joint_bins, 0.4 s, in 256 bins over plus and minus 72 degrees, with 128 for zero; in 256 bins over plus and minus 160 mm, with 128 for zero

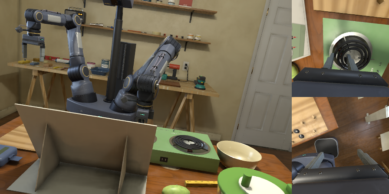R joints 1 -9 0 99 -20 89 -1, 322 -318 311, 0 0 -100, 1 -100 0, 110. L joints 45 26 30 95 -37 62 -73, 438 407 102, 0 0 -100, -95 -30 0, 39. Torso joints 433. Base. Camera 1312 705 502, -92 -31 -25, -35 93 14

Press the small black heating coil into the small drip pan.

128 128 128 128 128 128 128 255 128 130 127 129 127 126 130 0 128 128 128 128
